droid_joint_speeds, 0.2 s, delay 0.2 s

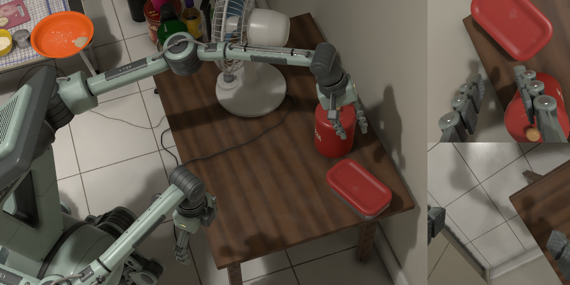R joints 100 3 -81 73 -83 102 -108, 547 95 192, 0 0 -100, 0 100 0, 116. L joints 108 42 -107 34 101 -79 113, 749 521 210, 33 6 -94, -80 -51 -31, 40. Torso joints 46. Camera 1045 -505 1652, -33 48 -81, 88 47 -8

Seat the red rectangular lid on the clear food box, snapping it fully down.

[0.00, 0.00, 0.00, 0.00, 0.00, 0.00, 0.00, 0.00, 0.12, 0.13, -0.13, 0.25, -0.35, -0.15, -0.94, 0.66, 0.000]
